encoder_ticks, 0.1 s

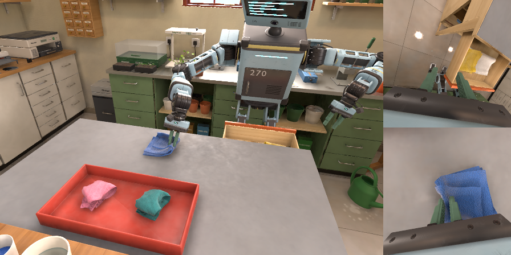R joints 86 47 -68 70 56 -70 24, 649 -429 842, 35 -15 -93, -3 -99 15, 13. L joints 123 93 -119 133 -92 58 -133, 335 338 884, 13 -35 -93, 16 -92 36, 46. Torso joints 435. Base. Camera 1543 -146 1476, -85 -18 -50, -22 98 2
3031,2584,1278,2848,2689,1254,2323,13,3445,3104,699,3557,1006,2704,536,46,435,0,0,2048

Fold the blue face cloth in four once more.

3040,2601,1296,2866,2719,1237,2306,7,3445,3104,698,3557,1005,2704,536,46,435,0,0,2048
